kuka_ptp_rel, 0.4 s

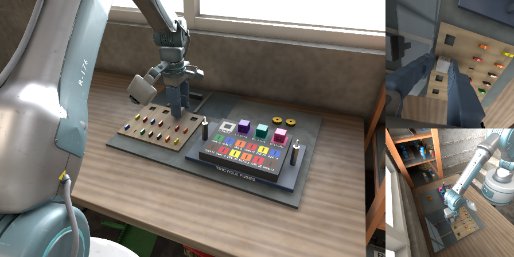R joints -14 47 87 0 46 -75, 637 152 39, 0 0 -100, -100 1 0, 32. Torso joints 144. Base. Camera -29 -254 559, 71 37 -60, 44 -90 -4

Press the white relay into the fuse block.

PTP_REL {A1 0.12, A2 0.11, A3 0.02, A4 0.25, A5 -0.44, A6 -0.28}
GRIP(1.8)
